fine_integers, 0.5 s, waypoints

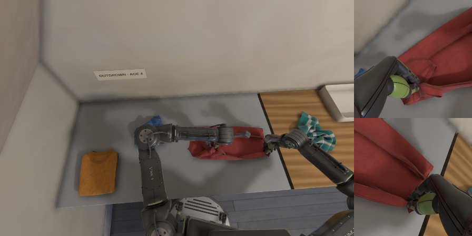R 480 -219 48, -40 -8 -91, 90 17 -40, 0, tips 14 40 125, 21 51 126, 4 50 125, -13 47 122, -28 49 109. L 438 55 91, -31 -10 -94, -90 -28 33, 0, tips 15 -38 125, 22 -50 126, 3 -49 126, -13 -47 122, -27 -49 109. Base. Camera 121 188 920, 45 10 -89, 22 -98 0
48029,-21931,4826,-18118,-21911,4688,0,1412,4048,12517,2112,5144,12597,351,5029,12500,-1262,4698,12203,-2799,4876,10916,43832,5489,9076,22983,-17010,-2850,0,1457,-3837,12515,2239,-5008,12561,337,-4860,12567,-1270,-4723,12194,-2721,-4877,10911,0,0,0

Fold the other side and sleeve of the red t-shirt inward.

49367,-21632,4068,-17438,-21109,5907,0,1950,7727,10603,1895,3028,11579,471,4117,11992,-1262,4692,12204,-2789,4872,10916,47095,6129,6372,22010,-17056,-3572,0,1905,-7554,10626,1812,-2895,11585,470,-3977,12103,-1270,-4717,12195,-2713,-4873,10911,0,1,0
